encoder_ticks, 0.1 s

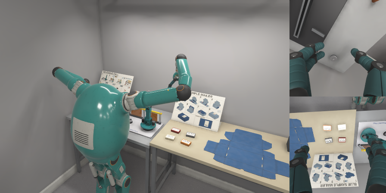R joints 108 109 -66 109 119 -113 -60, 306 -426 447, -1 1 -100, 0 100 1, 126, tips 0 -75 146, 12 74 147, -12 74 147. L joints 65 102 -84 103 -84 59 -134, 348 522 103, -1 4 -100, -86 -51 -1, 59, tips 0 39 146, 12 -38 146, -12 -38 147. Torso joints 477. Base. Camera -967 -866 985, 80 45 -40, 49 -87 1
3272,3293,1296,3284,3400,761,1366,126,0,-75,146,12,74,147,-12,74,147,2784,3206,1094,3224,1089,2718,528,59,0,39,146,12,-38,146,-12,-38,147,477,0,0,2048

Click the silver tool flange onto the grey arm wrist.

3272,3293,1296,3284,3400,760,1367,126,0,-75,146,12,74,147,-12,74,147,2738,3228,1084,3142,1168,2677,462,60,0,39,146,12,-38,146,-12,-38,147,477,0,0,2048
